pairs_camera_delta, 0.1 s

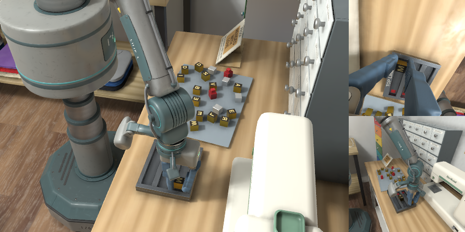R -1 165 936, 2 72 70, -97 -16 20, 23. Camera 1581, -2 -71 -70

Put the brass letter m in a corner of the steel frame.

position x=-1 y=+2 z=+2 grip=-23
